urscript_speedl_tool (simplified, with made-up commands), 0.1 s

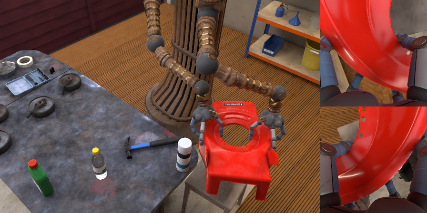R 269 1354 1131, 14 91 -39, -96 22 17, 109, tips 0 -83 180, 110 15 173, -2 45 178, -103 25 173. L 597 1326 1073, -3 96 -29, -99 1 16, 105, tips 0 86 180, 104 -20 175, -2 -39 175, -100 -17 177. Camera 2064, 0 71 71, 100 0 0

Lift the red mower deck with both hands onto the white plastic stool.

right: speedl(in_tool([-0.029, 0.025, 0.067, 0.00, 0.00, 0.00]), a=5)
right: rq_move(132)
right: set_thumb([0.000, 0.000, 0.000])
right: set_index([0.000, 0.000, 0.000])
right: set_middle([0.000, 0.000, 0.000])
right: set_ring([0.000, 0.000, 0.000])
left: speedl(in_tool([-0.019, -0.001, 0.070, 0.00, 0.00, 0.00]), a=5)
left: rq_move(138)
left: set_thumb([0.000, 0.000, 0.000])
left: set_index([0.000, 0.000, 0.000])
left: set_middle([0.000, 0.000, 0.000])
left: set_ring([0.000, 0.000, 0.000])
